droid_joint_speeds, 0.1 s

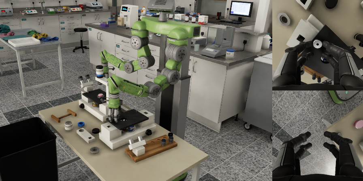R joints 75 -26 78 54 130 134 0, 179 -568 98, 0 0 -100, 58 81 0, 35, tips 18 -26 146, 18 25 147, -18 25 147, -18 -26 147. L joints -5 13 41 64 105 165 148, 561 159 155, 0 0 -100, -78 -63 0, 23, tips 19 19 146, 18 -20 147, -18 -19 146, -18 19 146. Torso joints 661. Base. Camera 1373 1384 976, -57 -72 -39, -79 62 2

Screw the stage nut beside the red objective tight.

[0.00, 0.00, 0.00, 0.00, 0.00, 0.00, 0.00, 0.72, 0.000, 0.000, 0.000, 0.000, 0.000, 0.000, 0.000, 0.000, 0.000, 0.000, 0.000, 0.000, 0.02, 0.00, 0.15, -0.24, 0.35, -0.38, -1.19, 0.82, 0.000, 0.012, 0.002, 0.000, 0.000, 0.000, 0.000, 0.000, 0.000, 0.000, 0.000, 0.000, 0.000, 0.000, 0.000, 0.00]
